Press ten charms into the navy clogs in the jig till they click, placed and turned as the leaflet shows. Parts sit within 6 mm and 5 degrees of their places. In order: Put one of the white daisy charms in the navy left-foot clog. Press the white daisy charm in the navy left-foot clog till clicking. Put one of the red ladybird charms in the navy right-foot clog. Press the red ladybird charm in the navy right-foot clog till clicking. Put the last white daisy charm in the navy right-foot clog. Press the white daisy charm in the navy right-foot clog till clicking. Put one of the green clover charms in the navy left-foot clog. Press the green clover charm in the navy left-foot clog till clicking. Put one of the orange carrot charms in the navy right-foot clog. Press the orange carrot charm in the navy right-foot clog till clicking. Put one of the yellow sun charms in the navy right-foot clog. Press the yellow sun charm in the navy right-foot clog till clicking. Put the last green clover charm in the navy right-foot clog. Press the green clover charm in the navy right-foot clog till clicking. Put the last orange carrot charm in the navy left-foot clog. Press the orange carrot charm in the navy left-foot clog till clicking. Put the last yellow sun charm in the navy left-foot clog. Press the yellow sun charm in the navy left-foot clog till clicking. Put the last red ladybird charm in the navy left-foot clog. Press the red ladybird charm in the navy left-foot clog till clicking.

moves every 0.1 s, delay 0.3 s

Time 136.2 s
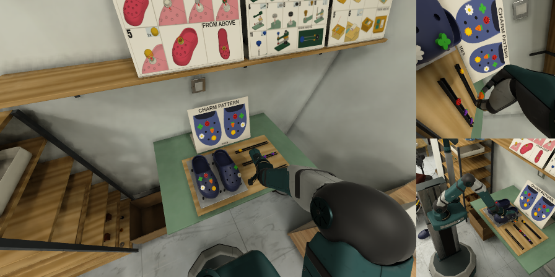C550 R568664349543579543464471589011t515528624i516565626m506543571e552553256 E570550

R500500495
hold
hold
B499500500
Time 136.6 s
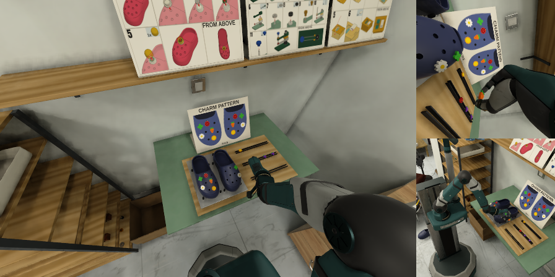C550 R564661338543577547463467587011t515528624i516565626m506543571e550548251 E570550

B491500500
B478500500
B463500500
R497499499 B451500500
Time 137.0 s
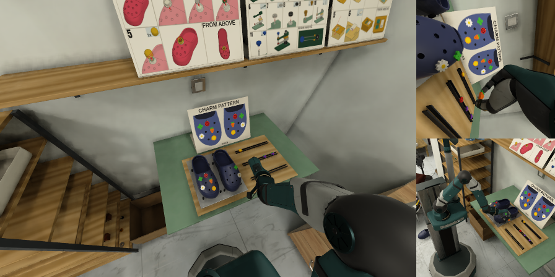C550 R564661338543577547463467587011t515528624i516565626m506543571e550548251 E570550

B444500500
B443500500
B447500500
B456500500
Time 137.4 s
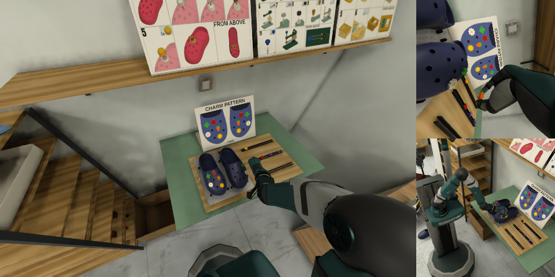C550 R564661338543577547463467587011t515528624i516565626m506543571e550548251 E570550

B469500500
B485500500
hold
hold
